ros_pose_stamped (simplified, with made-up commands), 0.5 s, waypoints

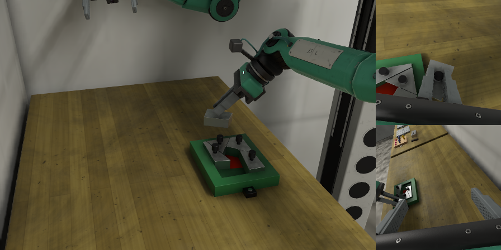R 608 -17 303, -9 87 -48, 99 4 -12, 110. L 344 152 102, 66 -11 -74, -16 -99 0, 15. Camera 482 982 522, -7 -87 -49, -100 7 1
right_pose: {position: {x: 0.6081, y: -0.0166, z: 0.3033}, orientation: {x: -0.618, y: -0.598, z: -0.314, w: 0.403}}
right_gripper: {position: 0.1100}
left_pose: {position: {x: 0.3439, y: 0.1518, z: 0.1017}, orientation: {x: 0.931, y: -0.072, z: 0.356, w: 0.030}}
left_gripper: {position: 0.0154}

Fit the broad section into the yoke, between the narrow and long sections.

right_pose: {position: {x: 0.6084, y: -0.0164, z: 0.3031}, orientation: {x: -0.618, y: -0.598, z: -0.314, w: 0.402}}
left_pose: {position: {x: 0.3351, y: 0.2647, z: 0.1156}, orientation: {x: 0.929, y: 0.098, z: 0.355, w: -0.035}}
left_gripper: {position: 0.0001}
